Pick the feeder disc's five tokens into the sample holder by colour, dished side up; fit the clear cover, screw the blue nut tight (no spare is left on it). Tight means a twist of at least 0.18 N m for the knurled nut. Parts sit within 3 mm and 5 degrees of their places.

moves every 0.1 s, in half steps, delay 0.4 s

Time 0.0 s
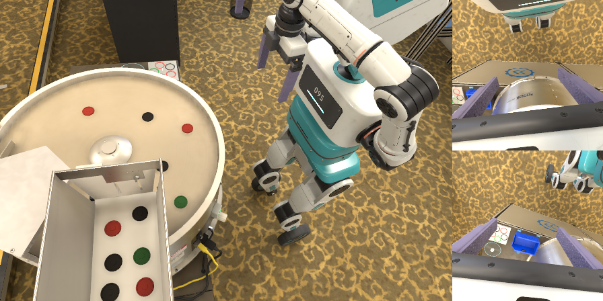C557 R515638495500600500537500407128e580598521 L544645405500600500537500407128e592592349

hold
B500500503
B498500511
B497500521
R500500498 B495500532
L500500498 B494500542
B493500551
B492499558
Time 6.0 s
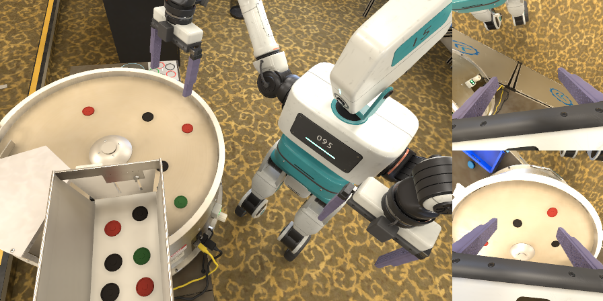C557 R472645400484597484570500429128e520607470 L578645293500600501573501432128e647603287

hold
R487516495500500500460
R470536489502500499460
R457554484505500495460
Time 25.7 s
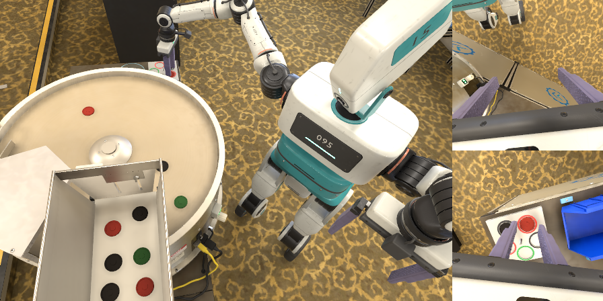C557 R456732506500600500479500402045e528644494 L581645287500600500573500432128e651605285

R503414433498480508500
R504414431498480508500
R506414431499480506500
R504416431499480506500
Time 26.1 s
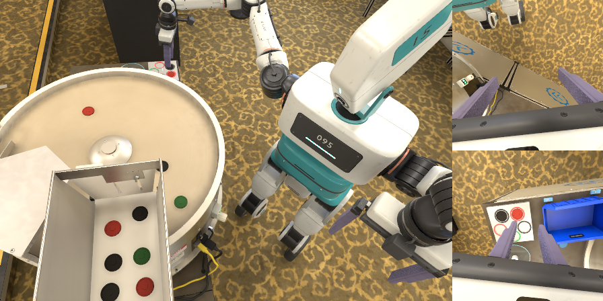C557 R457711497494600501493500400045e536636494 L581645287500600500573500432128e651605285

R502416429498480508500
R505420425496480507500
R506424421496480507500
R505432415497480505500
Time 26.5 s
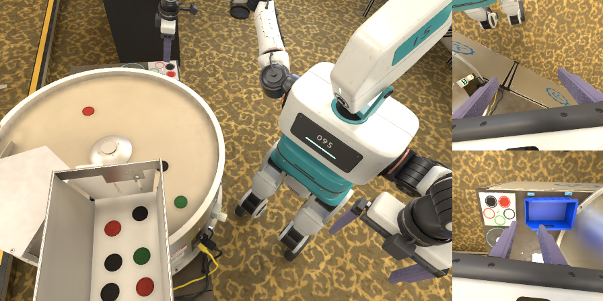C557 R458692482488599499508500400045e540631493 L581645287500600500573500432128e651605285

R505440409497480505500
R505456400496480507500
R506470393496480507500
R507484391496480507500e471486483
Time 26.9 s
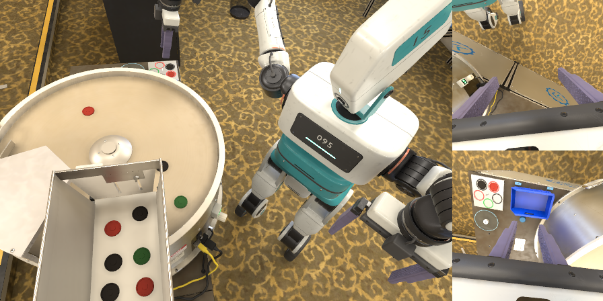C557 R459674466483598496523500403045e540627492 L581645287500600500573500432128e651605285

R507496389494480507500e469488483
R506500386494478507500e461490481
R506500386494478507500e456488477
R507500389493480504500e455486473 L500500500
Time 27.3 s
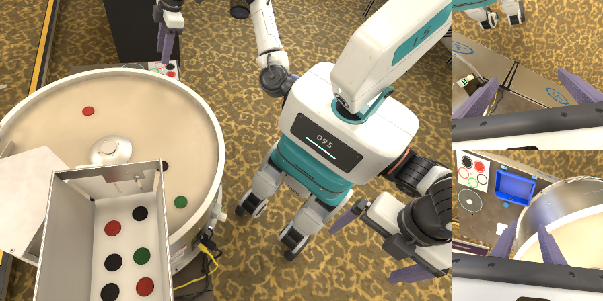C557 R461663444478597492538501407045e534623489 L581645287500600500573500432128e651605285

R508500387493480504500
R508500387492480506500
R506500386492480506500
R506498386492478506500
